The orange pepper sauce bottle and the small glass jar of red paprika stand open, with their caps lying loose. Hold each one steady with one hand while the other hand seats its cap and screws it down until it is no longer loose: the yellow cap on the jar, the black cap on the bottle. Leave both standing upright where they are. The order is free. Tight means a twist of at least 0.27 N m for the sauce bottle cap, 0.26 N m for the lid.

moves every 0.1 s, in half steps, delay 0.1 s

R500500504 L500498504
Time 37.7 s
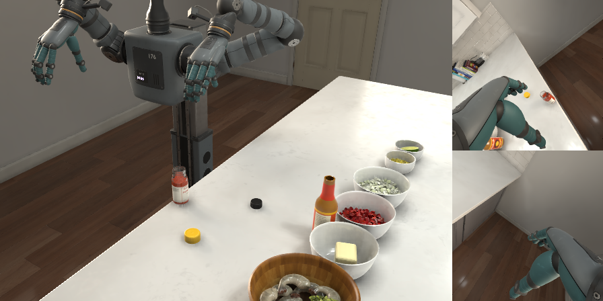C528 R398591529500600500445500417096t515488623i521606624m504606625r487607622l472604602e376549608 L486600524500600500555500584096t515512623i521394624m504394625r487393622l472396602e549577582

hold
L499500503i501500500r500511501l500502501
R499498503 L499500503i502500500m501500500r500542494l502524507
Li502500500m502500500r502563467l506554496
Lr503551448l507561468
Ll505539455
Ll501511465
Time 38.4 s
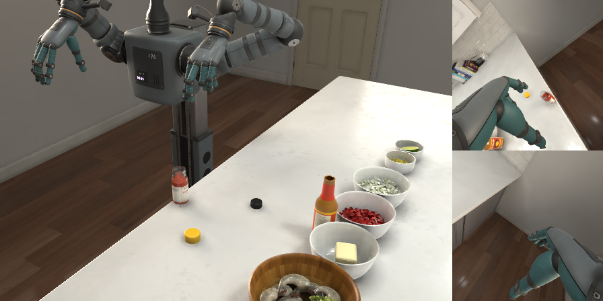C528 R398591529500600500445500417096t515488623i521606624m504606625r487607622l472604602e376549608 L486600524500600500555500584096t515512623i523395624m506394625r489457591l477450598e549577582

Ll500500486
Lr500499495l501500495
Ll501499496
Ri501500500r500489501l500498501 Lr500500498l501500498
Ri502500500m501500500r500458494l502476507 Lr500500499l500499499
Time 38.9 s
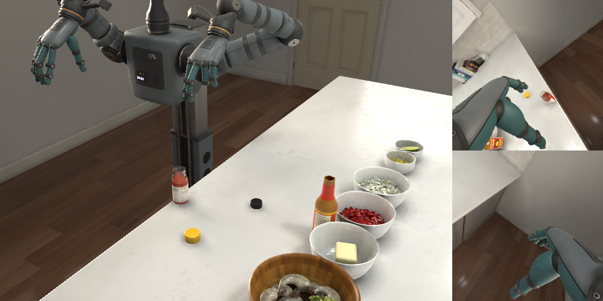C528 R398591529500600500445500417096t515488623i521606624m504606625r487607622l472604602e376549608 L486600524500600500555500584096t515512623i523394624m506394625r490460567l479462561e549577582

Ri502500500m502500500r502437467l506446496
Rm502500500r503449447l507439468
Rr502477457l505461455
Rl501489465
Rr500500496l500500486
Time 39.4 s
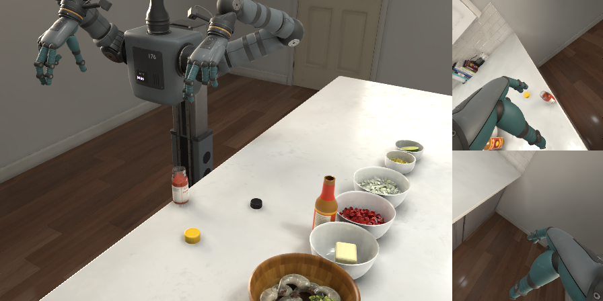C528 R398591529500600500445500417096t515488623i523606624m506606625r490539574l479538577e376549608 L486600524500600500555500584096t515512623i523394624m506394625r490460566l479461560e549577582

Rr500500498l501500496
Rr500500498l501500498
R500498504r500500498l501500498e502506499 L499498503e498504496
Rr500500498e504514500 Le496508495
Rr500500498l500500499e508520499 L500496504e495512493
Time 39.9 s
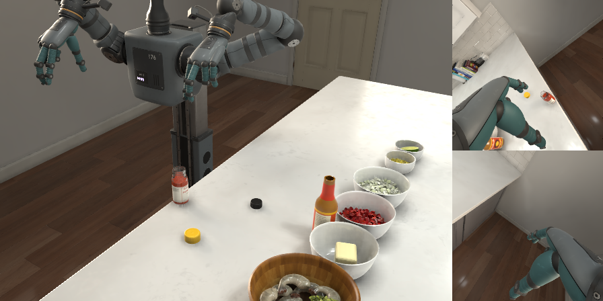C528 R398591529500600500445500417096t515488623i523606624m506606625r490539569l479538561e376549608 L486600524500600500555500584096t515512623i523394624m506394625r490460566l479461560e549577582

Re510524498 Le493516494
Rr500501499l500501499e510528498 Le493516494
Rr500501499e512530497 Le491518495
Re514532497 Le490518496
Re516534496 Le490518496
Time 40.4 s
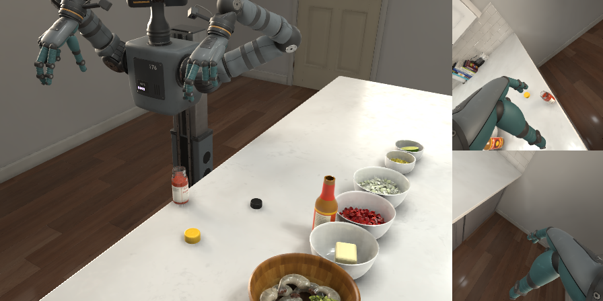C528 R398591529500600500445500417096t515488623i523606624m506606625r490540567l479539560e378556608 L486600524500600500555500584096t515512623i523394624m506394625r490460566l479461560e547581581

Re516534496 Le488518496
Re515532494 L499500503e488516496
Re515528494 Le488514498
R499500503e513524495 Le491512499
Re511520495 Le493510499
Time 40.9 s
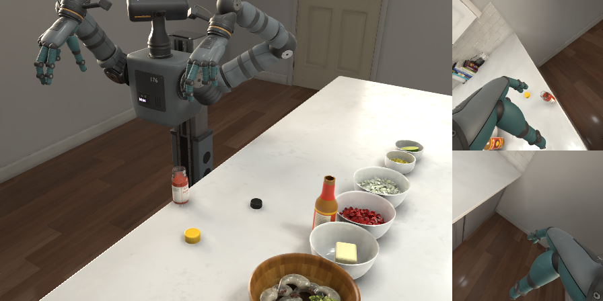C528 R398591529500600500445500417096t515488623i523606624m506606625r490540566l479539560e382565607 L486600524500600500555500584096t515512623i523394624m506394625r490460566l479461560e544586580

hold
hold
hold
hold
R516524496495496487500t500501500i500497501m500499500 L498526475500490500500t500499500i500503501m500501500
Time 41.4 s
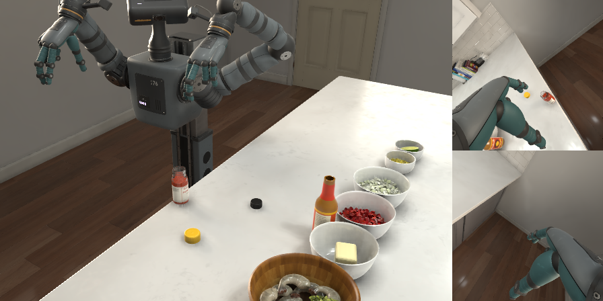C528 R398591529500600500445500417096t515488623i523606624m506606625r490540566l479539560e384567607 L486600524500600500555500584096t515512623i523394624m506394625r490460566l479461560e543587580

R533546486489492472500t500506501i500490501m500493500 L495552446500478500500t500494501i500510501m500507500
R540554482488490466500t500512501i500486501m500488500 L494564431500472500500t500488501i500514501m500512500
R540554482489492468500t500514501i501488500m500488500 L494568427498470501500t500485501i501512500m500512500
R543552483487492468500t500511500i501489500m500488500 L495570424498470501500t500488500i501511500m500512500
R543552483487490468500t500510500i500496500m500489500 L495570424497468499500t500489500i500510500m500512500
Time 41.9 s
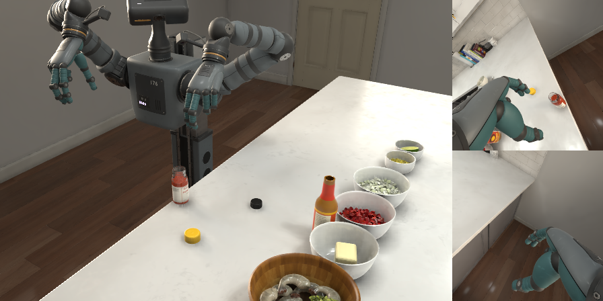C528 R408604524525597492452505413076t515501624i524590625m506594625r490540566l479539560e375572606 L485615507500600500535500594075t515498624i524410625m506406625r490460566l479461560e541586575

R540554482489490468500t500505500i500496500m500495500 L493570425499468498500t500494500i500504500m500511500e461470457
R538554482488490466500i500499500m501500500 L493570425498468501500t500494500i500504500m500505500e456472449
R540554482486492467500t500509500i500495500m500497500r500500498l500500499 L494568422498468501500i500502500l500500499e455480438
R543554483487492468500t500501500i500499500m500498500r500500499l500500499 L494568422498468501500t501485499i499508499m500505499r500500498l500500498e460498423
R543554483489490468500t500507500i500497500m500495500 L495570424498468501500t500498500i500501500m500502500r500500499l500500499e458508418
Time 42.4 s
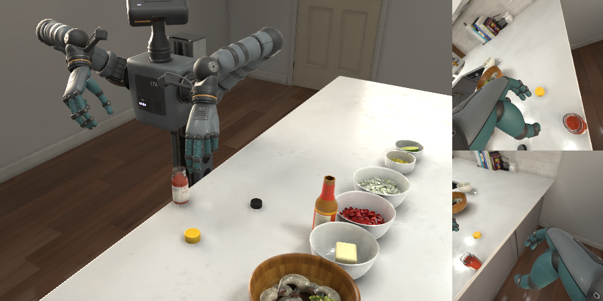C528 R421618517554583485462508408058t515511624i524584626m506586625r490540566l479539559e366582603 L483635486500600501506499600055t515488624i524418626m506417625r490460566l479461560e532579562

R540554482489490468500t500497500i500501500m500499500r500500501l500500501 L495568424498468501500r500500501
R540556482487492468500i500501500m500501500e488542475 L494564427497470499500r500500501l500500501
R543556483486492467500e494544470 L494558433497474499500t500503500
R543554483486490467500m500501500e498550464 L496548443498476501500
R542554481487490468500e501562461 L497538456496480502500e467530451
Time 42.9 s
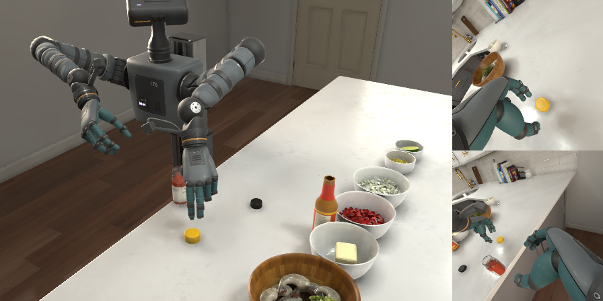C528 R434633511578561483473508404060t515510624i524584626m506585625r490540566l478539560e361594597 L482653466500600501479499598053t515487624i524419626m506420625r490460566l479461560e518581542

R544554480489492468500e498588458 L497522477e487528468
R547556483489490468500
R545556484486490467500
R541556483487492468500 L500498504
R538554482488494470500
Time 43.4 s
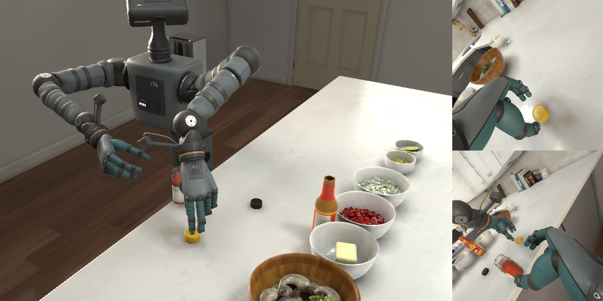C528 R447647505594532486484503401060t515509624i524584626m506585625r490540566l478539560e361620587 L482657461500600500473500596053t515487624i524419626m506420625r490460566l479461560e514585536

R534544484490494476500
R520526492494496485500
hold
hold
hold
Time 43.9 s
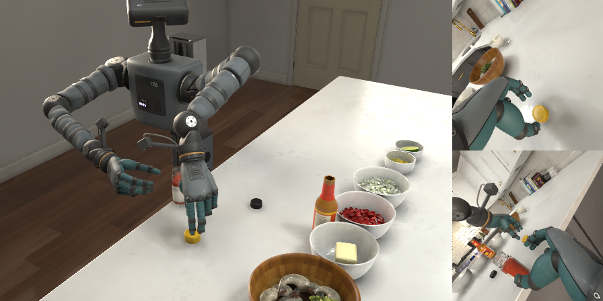C528 R453654502598517488488499401060t515509624i524584626m506585625r490540566l478539560e367637583 L482657461500600500473500596053t515487624i524419626m506420625r490460566l479461560e514585536

R500500504
hold
L500498504
L500496506500498500500
hold
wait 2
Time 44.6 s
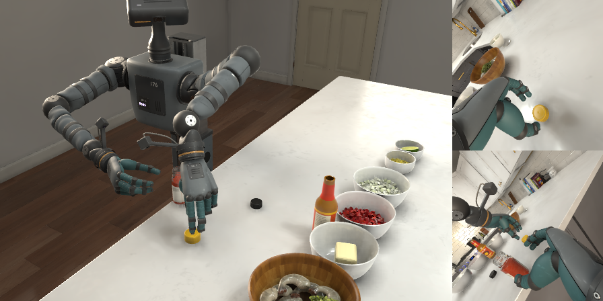C528 R453655502598517488488499401060t515509624i524584626m506585625r490540566l478539560e367637583 L482657461500600500472500596053t515487624i524419626m506420625r490460566l479461560e514585537

R527504502 L500524504
R554508500 L498548505
R564510498 L500550504
R559506497 L499538503
R548502500 L500520504
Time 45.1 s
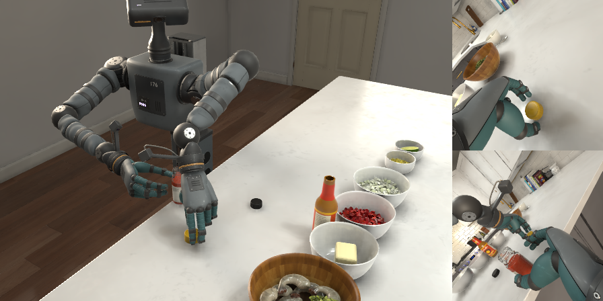C528 R463656501598518488488500401060t515509624i524584626m506585625r490540566l478539560e373644581 L482666461500600500472500596053t515487624i524419626m506420625r490460566l479461560e513587534

R535502501
R518500501
L499498503
hold
hold
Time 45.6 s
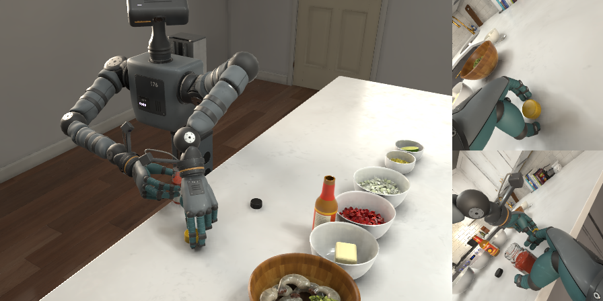C528 R470657500598517488488500401060t515509624i524584626m506585625r490540566l478539560e380650579 L482667461500600500472500596053t515487624i524419626m506420625r490460566l479461560e513588533

hold
hold
R500498506
R501498508
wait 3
Rt500505500i500495500m500495500 Lt500494500i500505500m500505500
Rt500511500i500490500m500489500 Lt500489500i500511500m500511500
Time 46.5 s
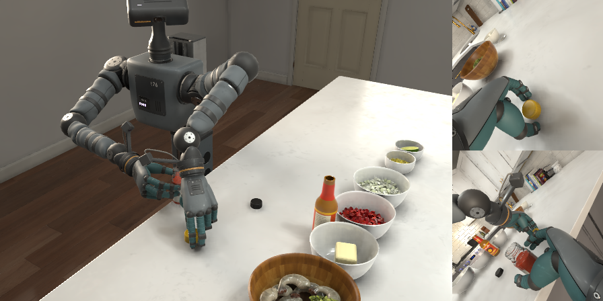C528 R470657501598518488488499401060t515509624i524584626m506585625r490540566l478539560e380650579 L482667461500600500472500596053t515487624i524419626m506420625r490460566l479461560e513588533

Rt500512500i500488500m500488500 Lt500488500i500512500m500512500
Rt500511500i500488500m500488500 Lt500496500i500502500m500501500
Ri500494500m500495500 Lt501491499i499503499m500503499r500499498l500500498
Rt500501499i500498499m500499499 Lt501485496i499506498m500506497r500500497l501500497
Rt501509498i499496499m500497498r500500498l501500498 Lt501484496i499509498m500508497r500500497
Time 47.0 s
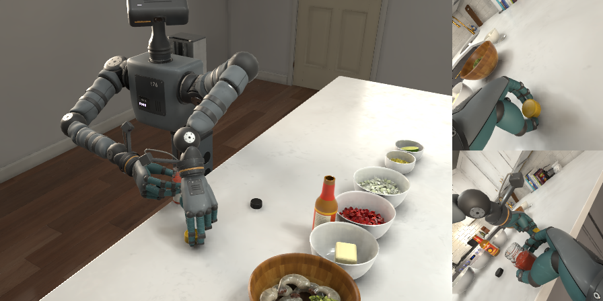C528 R470657501598517488488499401038t515519625i524572626m506572626r490540566l478539560e380650579 L481667461500600500472500596035t515478624i524428626m506428625r490460566l478461559e513588533

Rt501515496i499493498m500494497r500500497l501500497 Lt501484496i499511498m500509498r500500497l501499497
Rt501517496i499492498m500493498 L500484504502494499500m500508498r500500497
Rt501518497i499490498m500491498r500500497l501500497 L499454507504482500500i499510498r500500497l500500498
Rt501517497r500500497 L497432514508472503500r500500497l500500498e494488507
Rm499491498l501500498 L493428531509466505500e497486508
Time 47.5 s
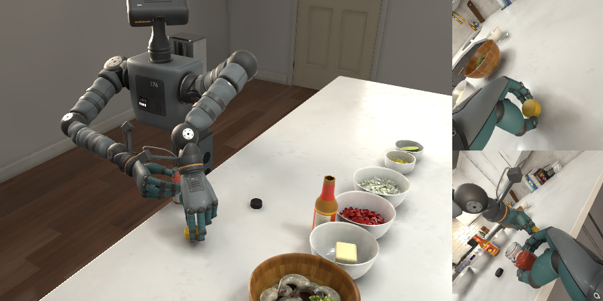C528 R470657501598518488488500401037t515520624i524572625m507572625r490540563l479539557e380650579 L482663461500600501466499594032t515476624i524429625m506430625r490460561l479460555e512586534

Rr500500497l500500498 L492436544509464505500r500499497l500499498e496484510
L488444557509466505500e500486511
Rt502517496r500501497l500500498 L487452564509466505500e505490511
L487458568509466505500r499499499l500499499e506494509
Rr500501498l500501498 L486464572509466507500e505492511
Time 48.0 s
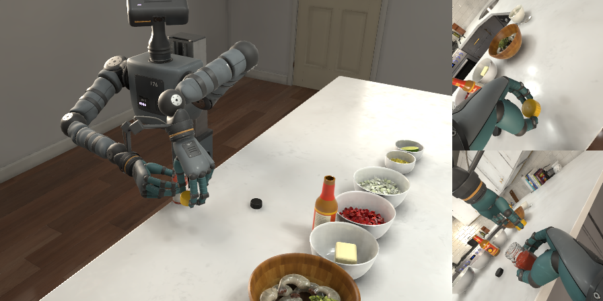C528 R470657501598517488488499401037t515520624i524572625m506572625r490540559l479539554e380650579 L479646473493599508438489578032t515476624i524429625m506430625r491459557l479459552e513582538

L487468574507464508500
L485470575507464508500r500499499
Rr499501499l500501499 L484472573507466508500
L487480564505470507500
L491494551504476505500
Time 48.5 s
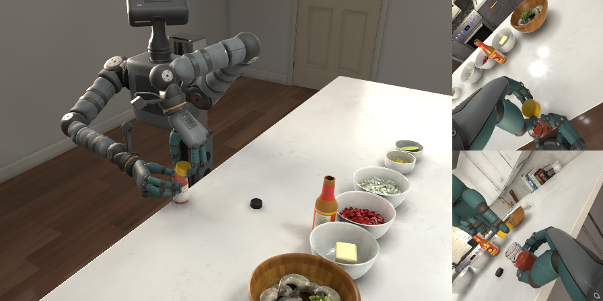C528 R470657501598517488488499401037t515520624i524572625m506571625r490541557l478540552e380650579 L475637493482598510417480553032t515476624i524429625m506430625r490458556l478458551e515578544

R500498504r500502499l500501500 L495502535504484505500
L497502519
L499500507500498500500
hold
hold
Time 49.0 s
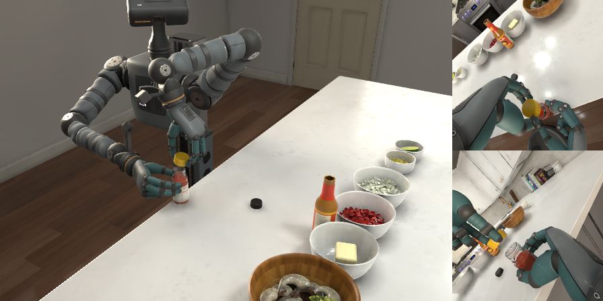C528 R470657501598518488488499401037t515520624i524572625m506571625r490543556l478542551e380650579 L473637500478597510412476541032t515476624i524429625m506430625r490458556l478458551e515576546

hold
L495510504
L494518507e500514483
L496520506e505520481
L497516503e504516483
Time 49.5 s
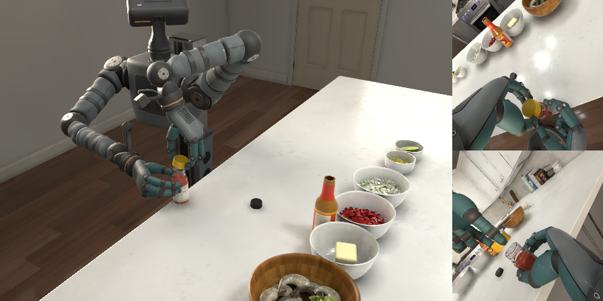C528 R470657501598518488488499401037t515520624i524572625m506571625r490543556l478542551e380650579 L472640501478597510412476541032t515476624i524429625m506430625r490458556l478458551e515577545

L499512503
L499508503
L498504505
L496500506
L494498507
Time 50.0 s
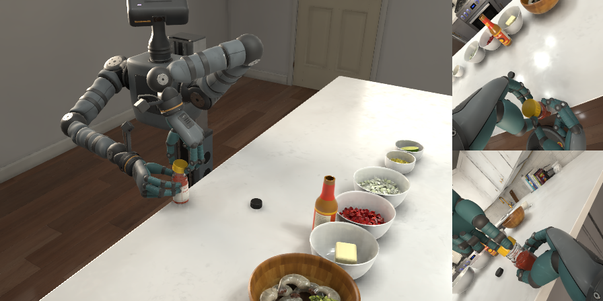C528 R470657501598518488488499401037t515520624i524572625m506571625r490543556l478542551e380650579 L472642501478597510412476541032t515476624i524429625m506430625r490458556l478458551e516579543

L491498506
L491500506495500489500
L492502507491500478500e463488489
R500500504 L492502507488500475500e462496481
L493502505488500477500e464500480
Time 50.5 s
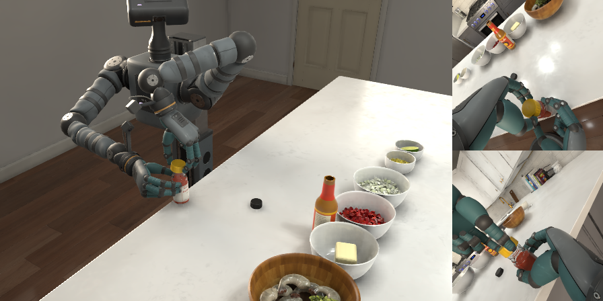C528 R470657501598517488488499401037t515520624i524572625m506571625r490543556l478542551e380650579 L471643502489599505410488542032t515476624i524429625m506430625r490458556l478458551e511577542

L497506503491500484500e474506483
L502508504496500491500
Rt500517496 L502504504498500496500t500484496r500499499l500500499e495508489
hold
L499500503
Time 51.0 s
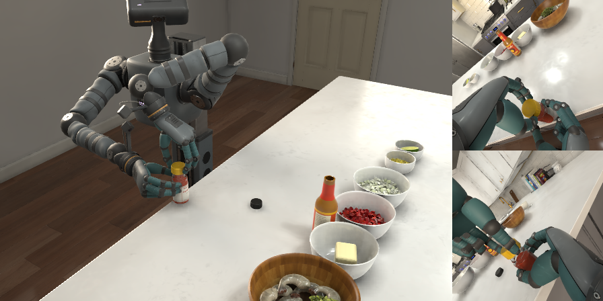C528 R470657501598518488488499401037t515520624i524572625m506571625r490543556l478542551e380650579 L471644502500600500409500542032t515476624i524429625m506430625r490457556l478458551e506578539

hold
hold
L501502502
L501506502
L500506504
L500504504500506500500
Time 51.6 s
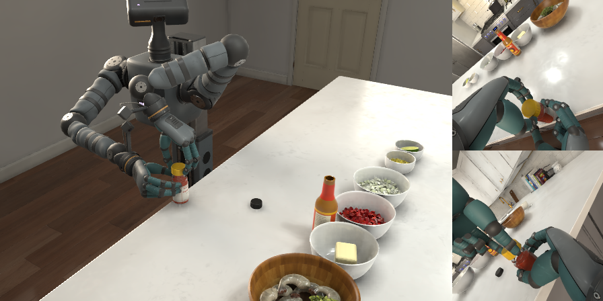C528 R470657501598517488488499401037t515520624i524572625m506571625r490543556l478542551e380650579 L471645501500600500409500542032t514476624i524429625m506430625r490457555l478458551e506578538

L499502503500544500500
L499502503500582500500
L502502504500600500500
L502502504500604500500
L500502504500606500500
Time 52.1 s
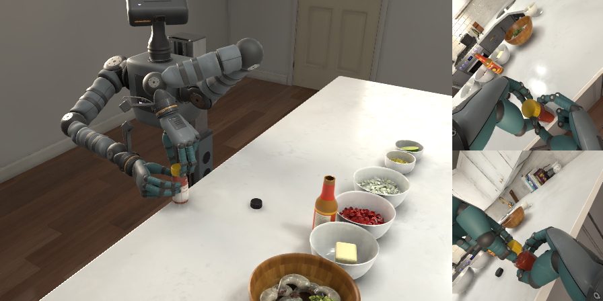C528 R470657501598518488488499401037t515520624i524572625m506571625r490543556l478542551e380650579 L471645501500600500441500581032t514476624i524429625m506430625r490457555l478458551e519583541

L500502504500606500500
L499504503500602500500
L497504503497598499500
L498502505499598498500e500662485
L498504505500600500500
